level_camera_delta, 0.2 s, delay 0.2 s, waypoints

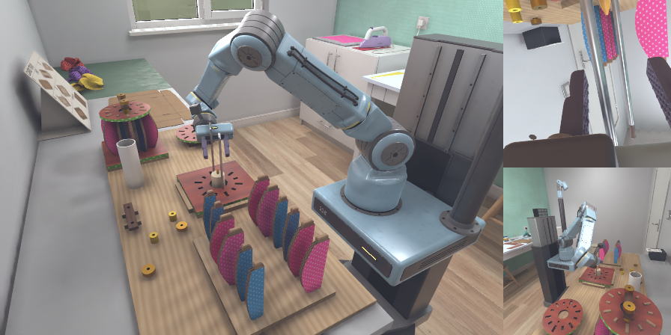R -121 409 732, 15 47 -87, 99 -1 16, 47. Base. Camera 540, 0 53 85, 100 0 0

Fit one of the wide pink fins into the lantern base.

R519413478524473508500 B500500500
